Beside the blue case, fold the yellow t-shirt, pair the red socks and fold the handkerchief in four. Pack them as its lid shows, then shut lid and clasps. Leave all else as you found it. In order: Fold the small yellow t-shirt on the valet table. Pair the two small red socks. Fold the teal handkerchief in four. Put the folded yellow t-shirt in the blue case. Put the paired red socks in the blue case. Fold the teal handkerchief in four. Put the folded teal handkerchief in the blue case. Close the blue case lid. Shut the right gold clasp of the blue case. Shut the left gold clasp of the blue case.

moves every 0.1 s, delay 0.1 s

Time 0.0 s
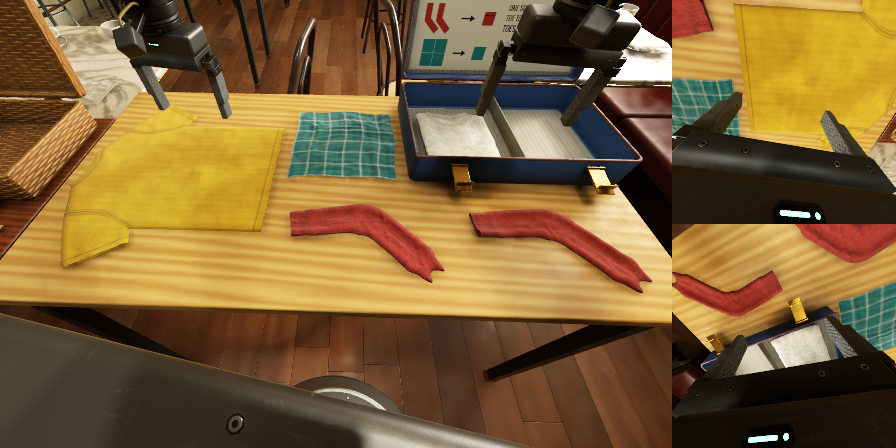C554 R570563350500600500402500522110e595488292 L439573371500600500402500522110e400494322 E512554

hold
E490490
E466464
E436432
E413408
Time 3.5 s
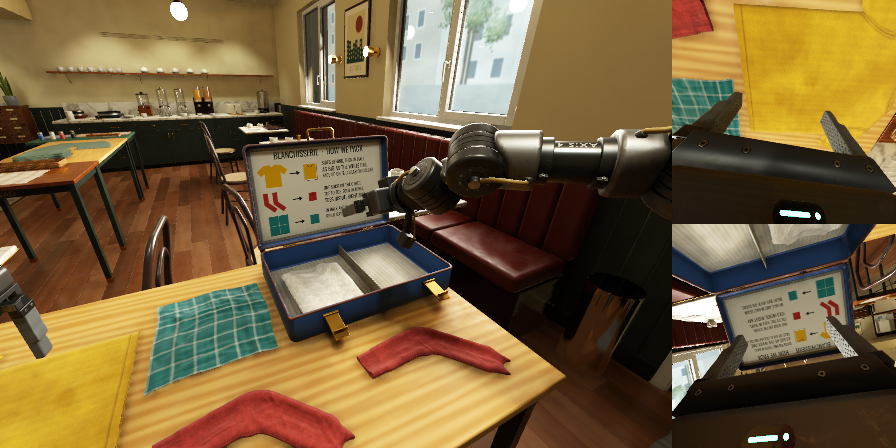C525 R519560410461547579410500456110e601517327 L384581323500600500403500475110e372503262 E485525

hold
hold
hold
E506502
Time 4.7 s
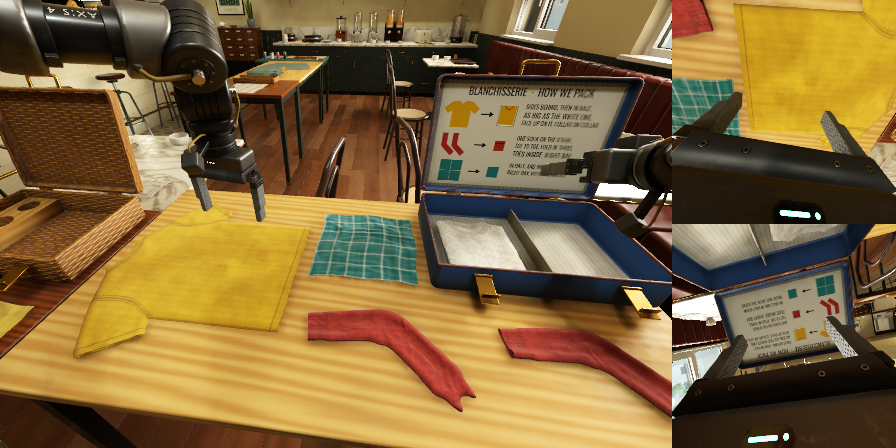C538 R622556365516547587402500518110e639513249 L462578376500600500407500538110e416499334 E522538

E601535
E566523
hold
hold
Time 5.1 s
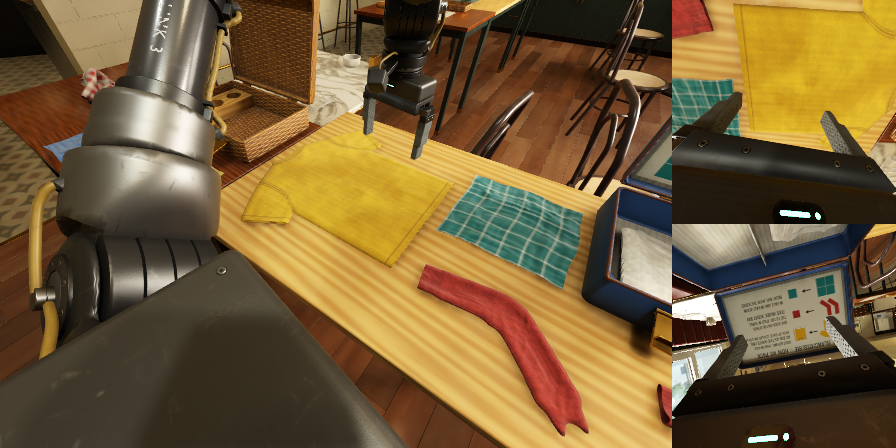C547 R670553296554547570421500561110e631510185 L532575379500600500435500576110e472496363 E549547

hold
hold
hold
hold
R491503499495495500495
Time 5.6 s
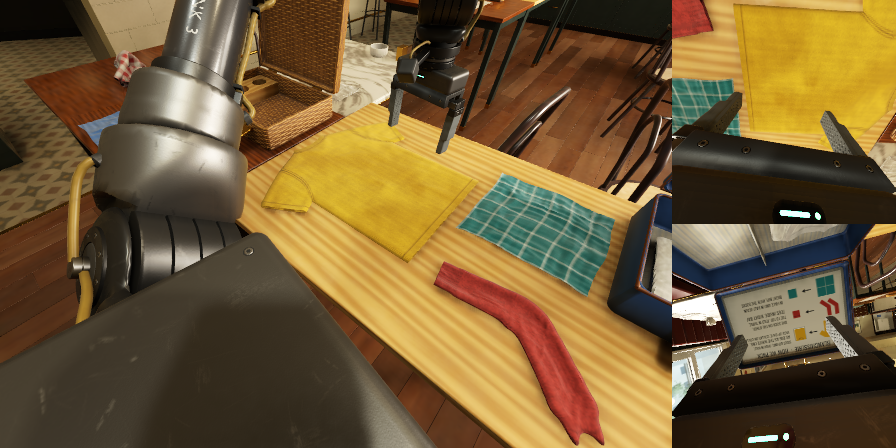C548 R672553287557547567424500565110e628510179 L539575378500600500439500579110e478496365 E552548

R482506498490490501489
R477507497487487501500
R476507498486487501494e493487502
R477508498486488501500e493486505
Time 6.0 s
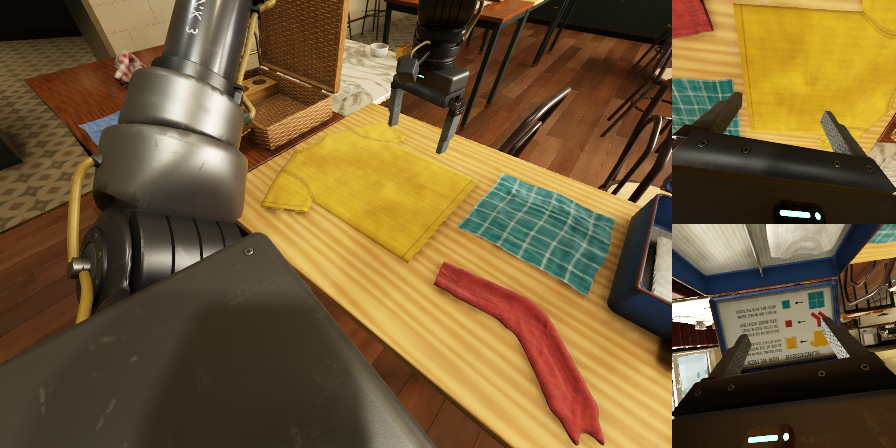C548 R667555287549555567417506556099e627508179 L539575378500600500439500579110e478496365 E552548

R478507498487488502495e494488506
R477507497487488502500e494489507
R478507497487488502494
R478508496487488502500
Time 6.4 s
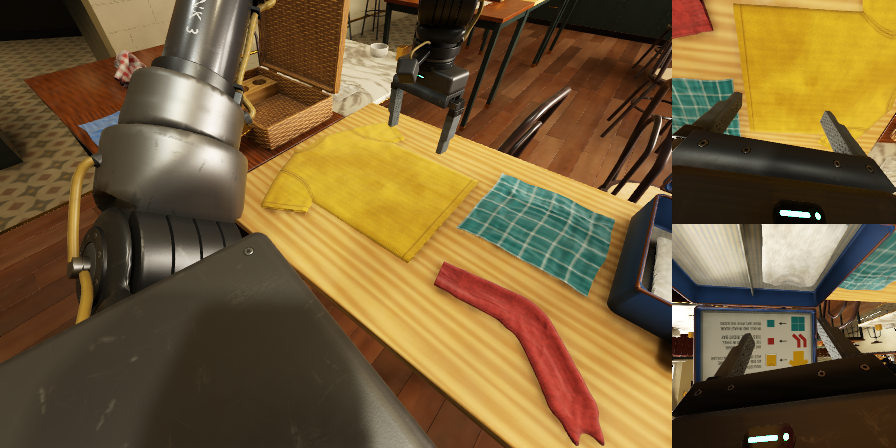C548 R657558286536569563409513538088e625503181 L539575378500600500439500579110e478496365 E552548

R478507497486487501495
R478507496486487501500
R478507496487488502494
R478507496487488502500
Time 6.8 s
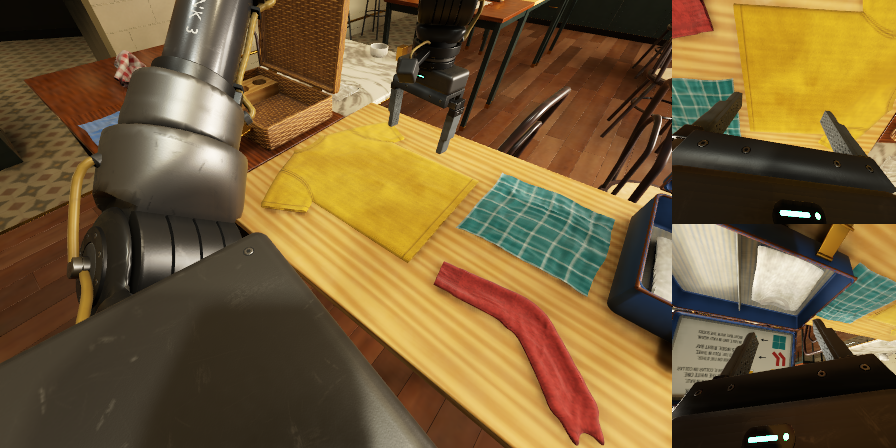C548 R648561284524581554403517518077e622499186 L539575378500600500439500579110e478496365 E552548

R478507496487488501495
R478506496487488501500e489487519
R478506496487488502494e488487520
R478506495486488502500
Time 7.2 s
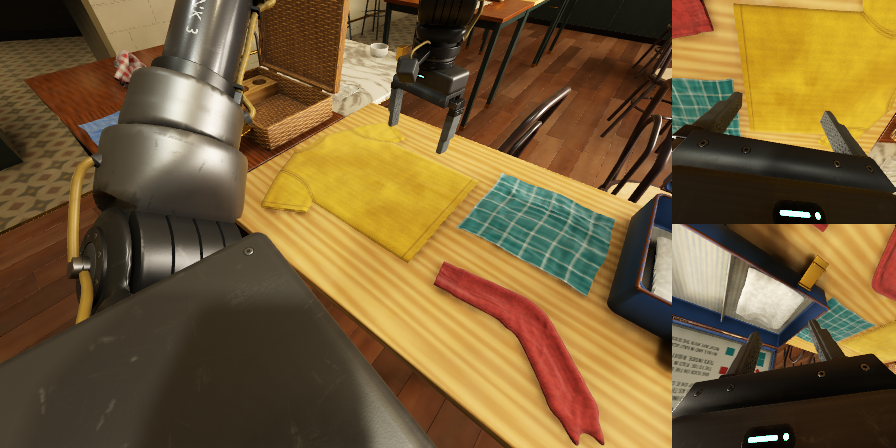C548 R639564283514590541401517498066e619494192 L539575378500600500439500579110e478496365 E552548

R478506495486488501495
R479506495487488501500
R478506495487488502494
R479506495487488502500
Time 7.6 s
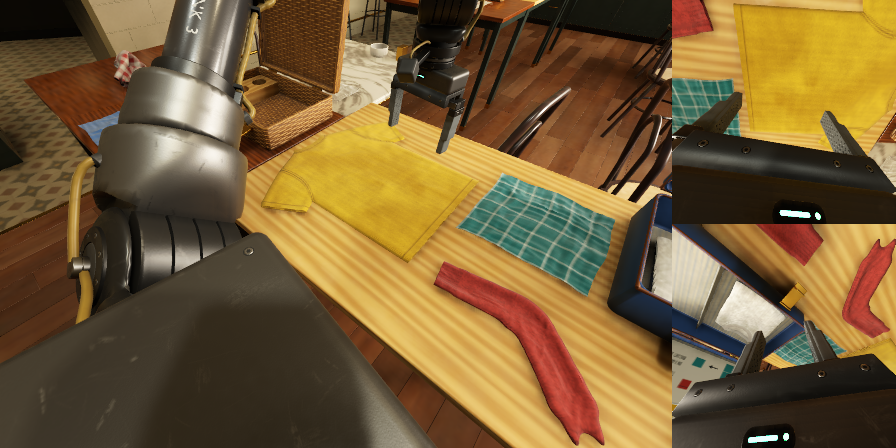C548 R630567281506597525403512478055e614490201 L539575378500600500439500579110e478496365 E552548

R479505495487487501495
R479505495487488501500
R480505495487489501500
R487503496492493501500
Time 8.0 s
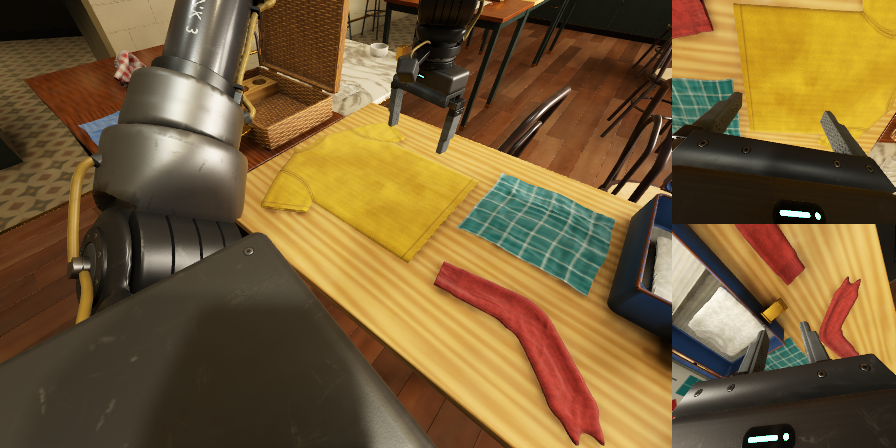C548 R620569279501600505409503458044e607487214 L539575378500600500439500579110e479496365 E552548

R496501499497497501500
R500500499
hold
L500499500
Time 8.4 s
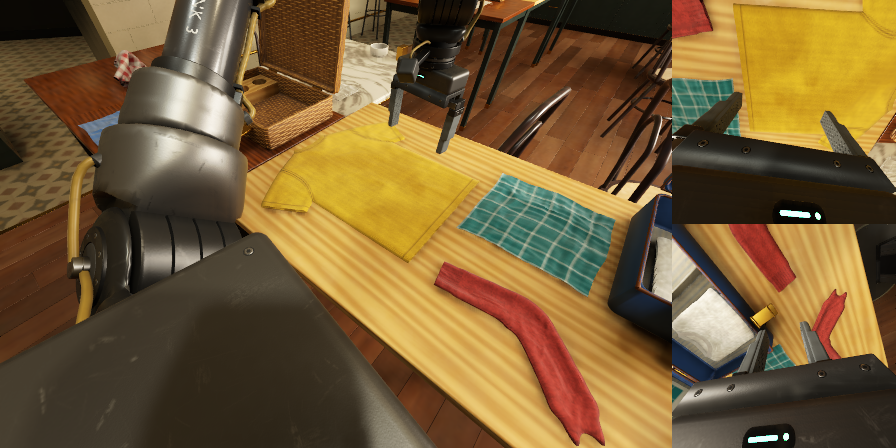C548 R618570278500600500411500454044e606486216 L539575378500600500439500579110e478496365 E552548

R500495501e498493500 L499495500e500495500
R500488500e498486500 L500488500e500488500
R500480500e499480500 L500480499e500481500
R500474499e498477500 L500474499e500477499
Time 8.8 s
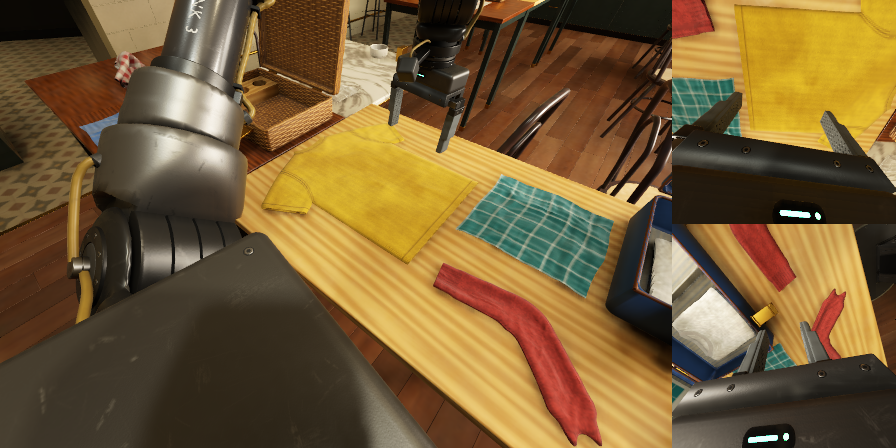C548 R618570278500600500411500454044e605486215 L539574378500600500439500579110e478496364 E552548

R500473500e498476500 L500473500e500476498
R500476500e499477500 L500476500e500477499
R500480500e500479500 L500480500e500479500
R500479500e500479500 L500480500e500479500
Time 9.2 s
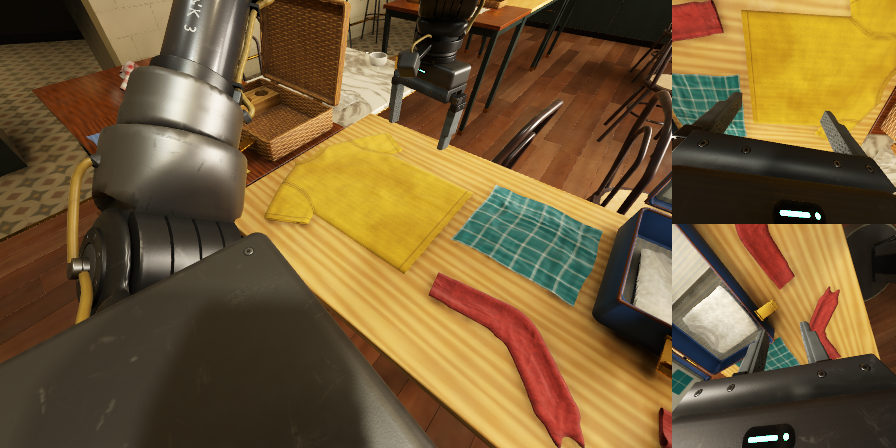C548 R618568278500600500411500454044e604485216 L539573378500600500439500579110e479495364 E552548

R500479499e500479500 L500479500e500479500
R500481499e502480500 L500481500e500480501
R500488500e503484501 L500487500e500484503
R500495500e503492501
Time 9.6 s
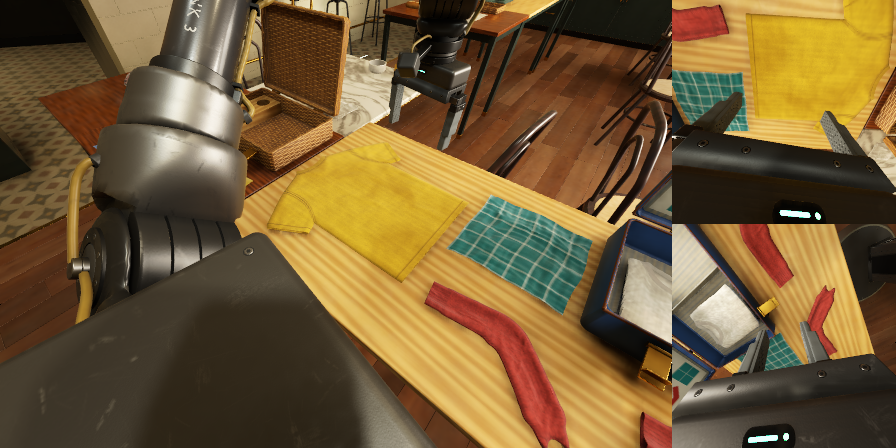C548 R618569278500600500411500454044e605485215 L539573378500600500439500579110e479495364 E552548

L500500500
hold
hold
hold
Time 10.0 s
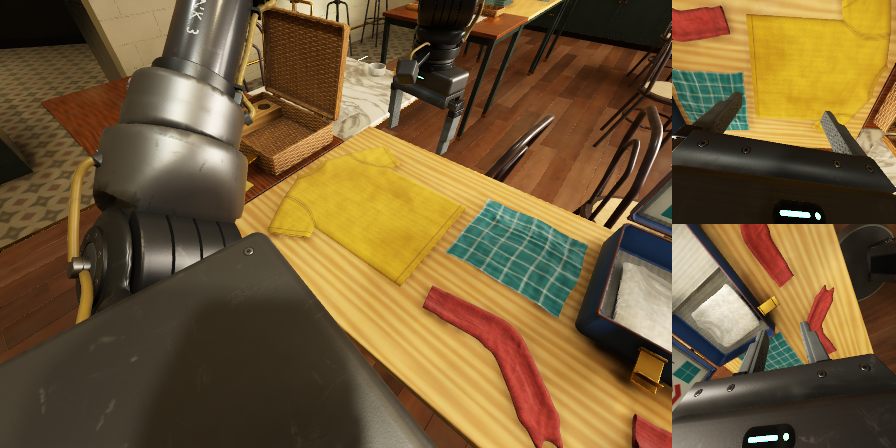C548 R618570278500600500411500454044e605486215 L539575378500600500439500579110e478496365 E552548

B500500501
R500500500 B500500504
B500500510
B500500518
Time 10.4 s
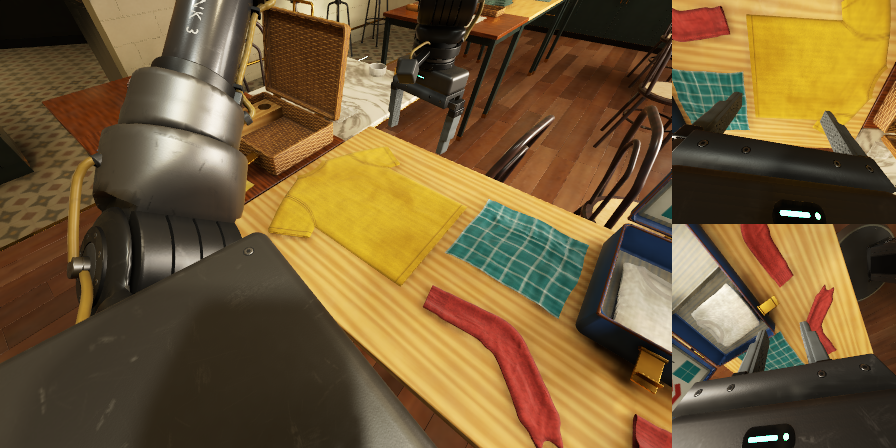C548 R618570278500600500411500454044e605486216 L539575378500600500439500579110e478496365 E552548

B500500524
R499500501 L498500500 B500500530
R499500501 B500500536
B500500542
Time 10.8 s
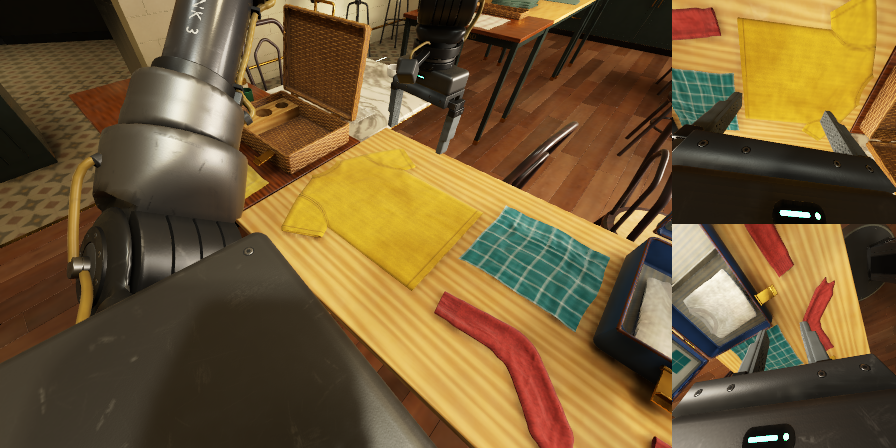C548 R618570278500600500411500454044e605486216 L539575378500600500439500579110e478496365 E552548

R499499501 B500500547
B500500552
L499500501 B500500557
B500500562
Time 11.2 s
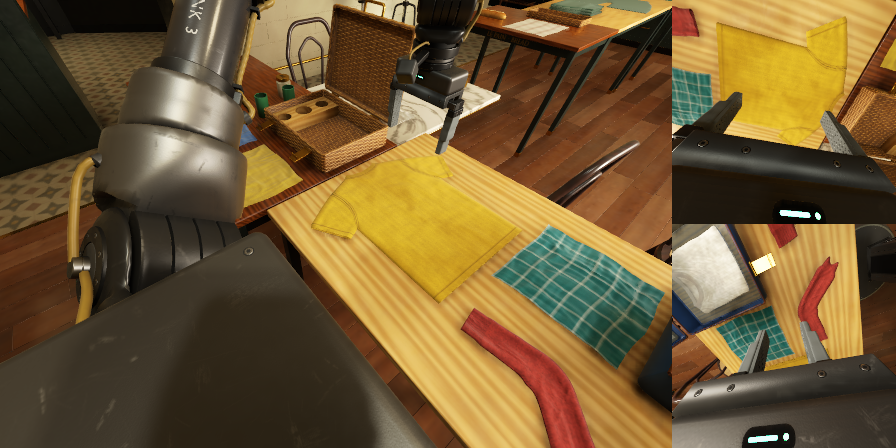C548 R618570278500600500411500454044e605486216 L539575378500600500439500579110e478496365 E552548

L499499500 B500500567
B500500569
B500500573
R500500500 B500500578
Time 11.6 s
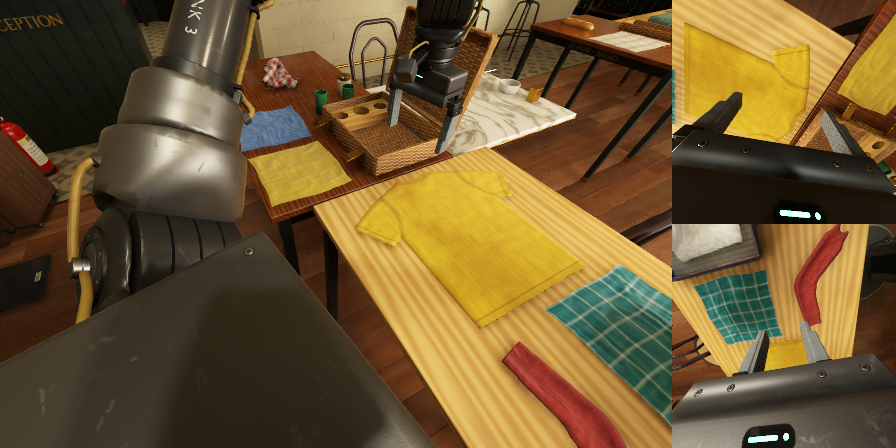C548 R618570278500600500411500454044e605486216 L539575378500600500439500579110e478496365 E552548

L499500500 B500500580
B500500582
B500500583
B500500586
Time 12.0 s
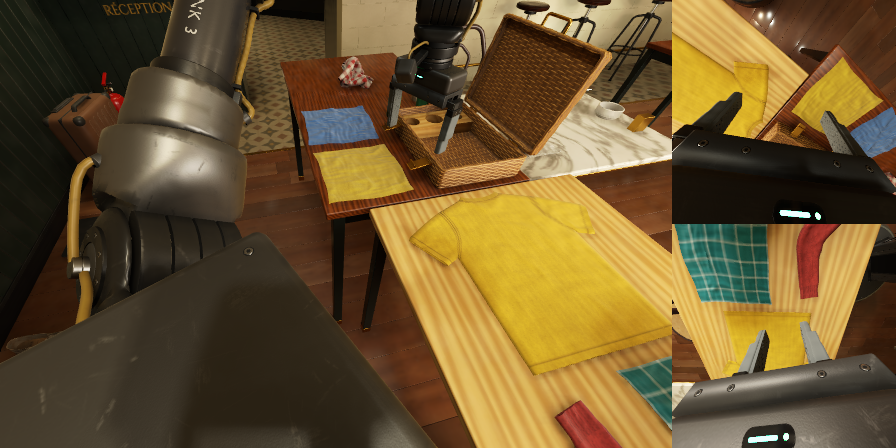C548 R618570279500600500411500454044e605486216 L538575378500600500439500579110e478496365 E552548

B500500588
B500500588
B500500587
B500500587
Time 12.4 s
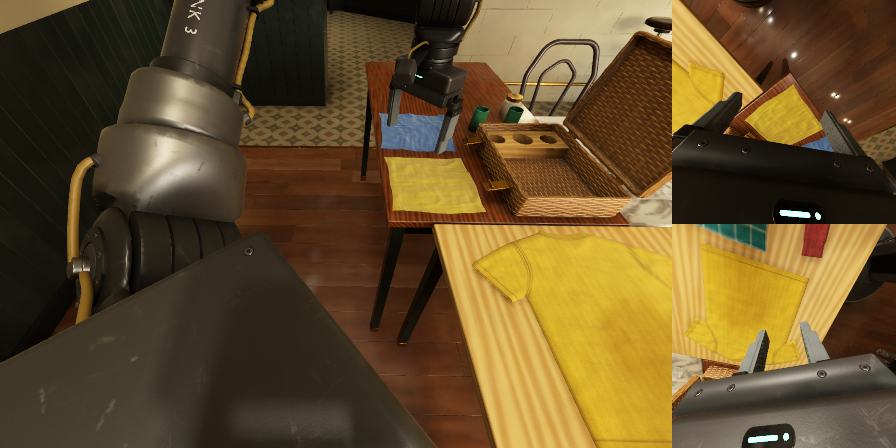C548 R618570279500600500411500454044e605486216 L538575378500600500439500579110e478496365 E552548

B500500587
B500500585
B500500583
B500500581
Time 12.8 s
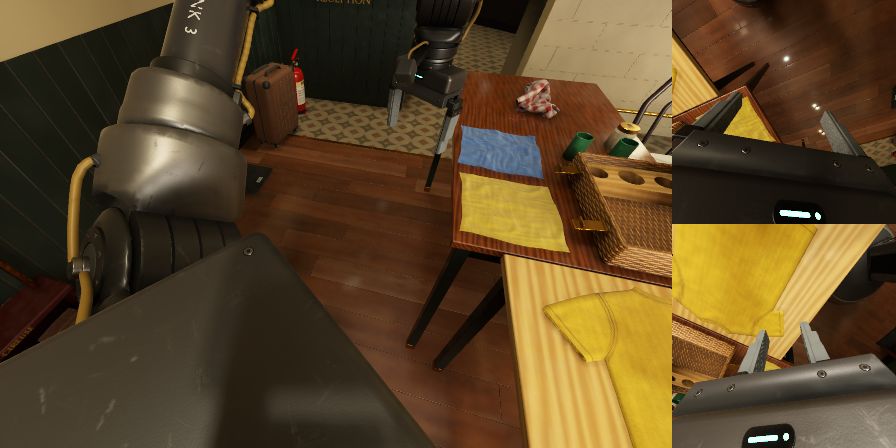C548 R618570279500600500411500454044e605486216 L538575378500600500439500579110e478496365 E552548

B500500579
B500500574
B500500572
B500500568
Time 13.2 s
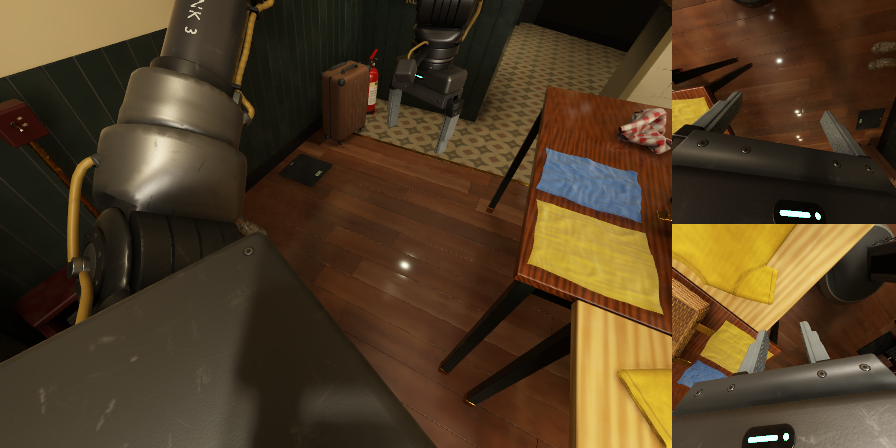C548 R618570279500600500411500454044e605486216 L538575378500600500439500579110e478496365 E552548

B500500564
B500500560
B500500554
B500500549
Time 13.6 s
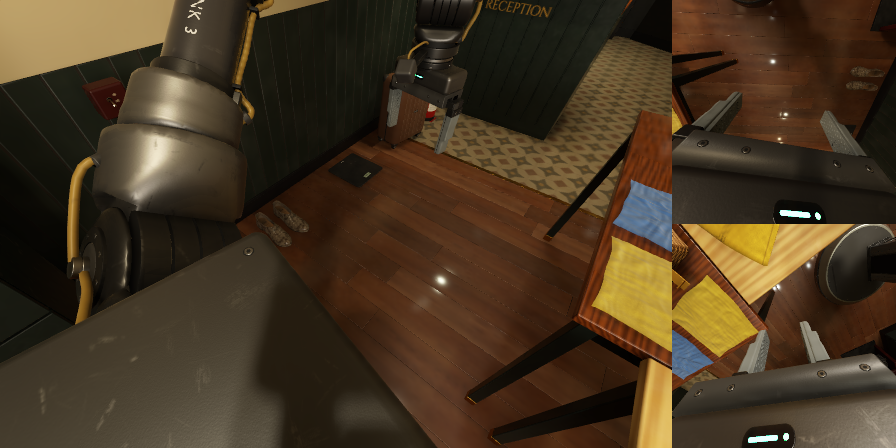C548 R618570279500600500411500454044e605486216 L539575378500600500439500579110e478496365 E552548

L501500499 B500500544
R501500498 B500500539
B500500533
B500500526
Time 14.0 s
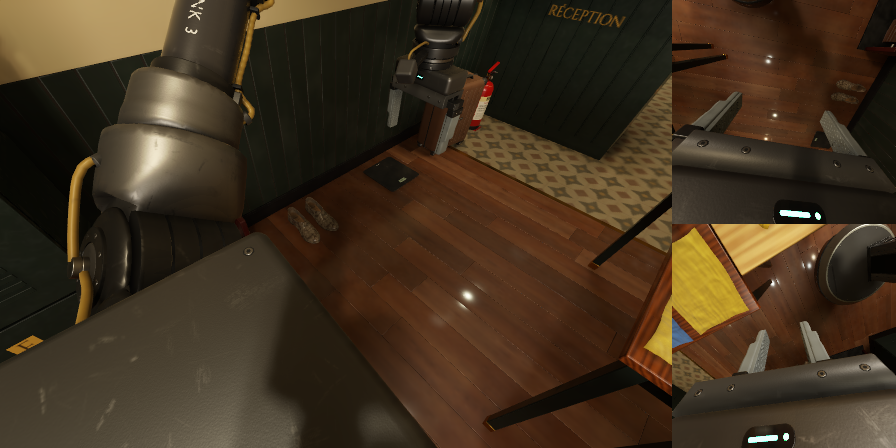C548 R618570278500600500411500454044e605486216 L539575378500600500439500579110e478496365 E552548

L501499499 B500500520
B500500513
R500500499 B500500507
B503500502
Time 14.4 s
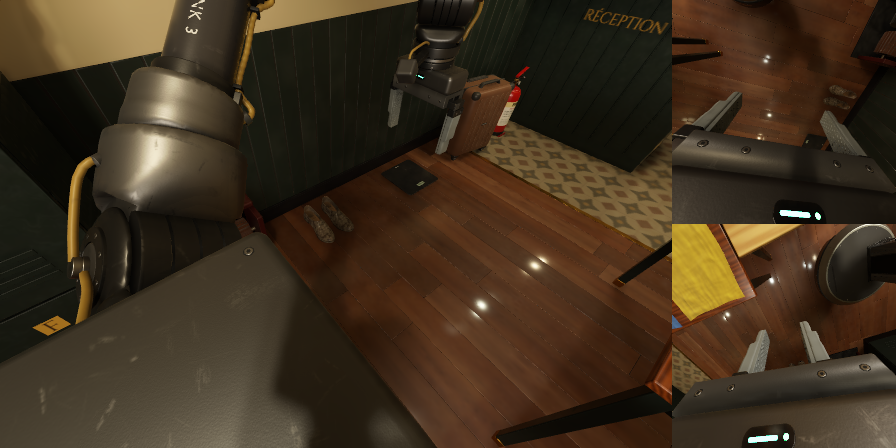C548 R618570278500600500411500454044e605486216 L539575378500600500439500579110e478496365 E552548

L501500500 B512500500
R501500500 B526500500
L503502502 B539500500
B549500500
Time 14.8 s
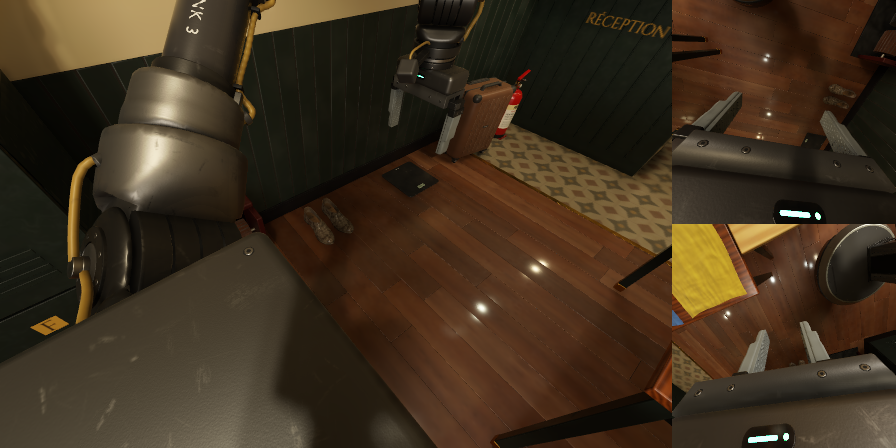C548 R618570278501600501411501454044e607486217 L539574378501600500439500579110e480496366 E552548

B557500499
B562500499
B563500500
B562500500
